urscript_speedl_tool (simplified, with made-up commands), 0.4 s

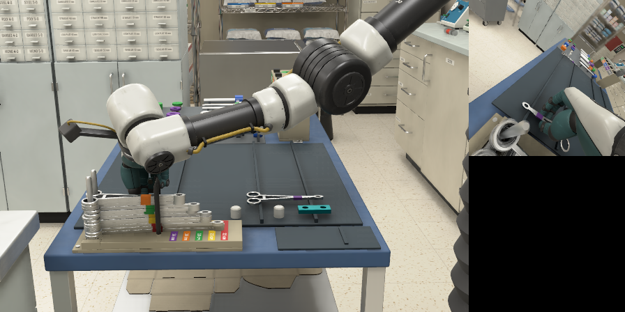R -171 404 958, 0 100 0, -8 0 100, 6, tips 15 36 125, 24 56 126, 6 57 126, -10 40 65, -21 39 59. Base. Camera 426, 0 31 95, 100 1 0

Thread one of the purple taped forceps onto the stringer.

speedl(in_tool([-0.001, -0.002, -0.020, 0.00, 0.00, -0.02]), a=5)
rq_move(255)
set_thumb([0.002, 0.006, -0.003])
set_index([0.000, -0.005, -0.001])
set_middle([0.000, -0.004, -0.002])
set_ring([0.000, 0.000, -0.006])
set_little([0.002, 0.000, -0.006])
set_base([0.000, 0.000, 0.000])
